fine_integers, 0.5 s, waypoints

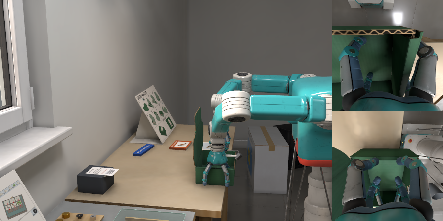R 445 -53 846, -1 0 -100, -73 68 1, 54, tips 0 -34 123, 34 0 123, 0 34 124, -33 0 123. L 437 137 766, 0 4 -100, -72 69 3, 114, tips 0 64 123, 64 0 123, 0 -64 123, -64 0 123. Base. Camera 280 1746 1410, 22 -95 -21, -98 -22 -1
44512,-5304,84583,12465,-28753,-63,5399,0,-3371,12325,3369,0,12328,0,3368,12369,-3345,0,12340,43741,13721,76631,-12283,28756,627,11396,0,6378,12334,6382,0,12339,0,-6358,12319,-6366,0,12339,0,0,0

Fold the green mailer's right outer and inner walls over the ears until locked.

44663,-5065,83183,12451,-28747,-68,5425,0,-3383,12323,3390,0,12322,0,3387,12363,-3344,0,12335,43608,13854,76180,-12310,28733,820,11380,0,6298,12321,6366,0,12262,0,-6309,12398,-6389,0,12361,-32,-4,2
